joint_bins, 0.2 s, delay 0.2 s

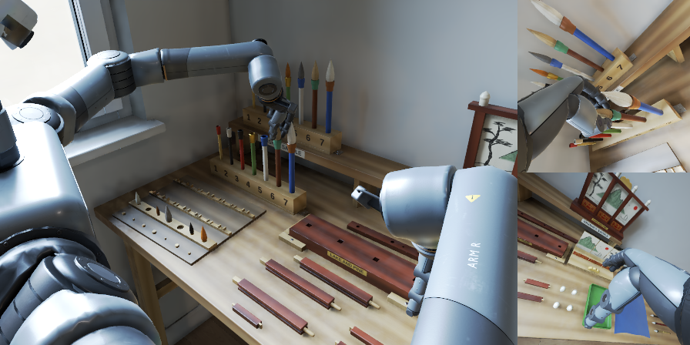R joints 40 93 -31 112 -103 63 -144, 539 -279 262, 0 0 -100, 100 0 0, 96, tips 17 -13 122, 29 106 123, 6 107 125, -18 107 121. L joints 75 70 -69 75 -122 75 -136, 672 380 222, -13 25 -96, -91 -42 2, 15, tips 15 -30 123, 25 -63 125, 6 -61 124, -14 -43 56. Torso joints 648. Base. Camera 113 -542 711, 41 77 -49, 87 -49 -5

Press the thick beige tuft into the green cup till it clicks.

128 129 128 128 128 127 128 255 128 128 128 128 128 128 128 128 128 128 128 128 128 128 128 129 128 128 128 66 128 128 128 127 129 127 128 129 128 128 128 131 128 128 128 128
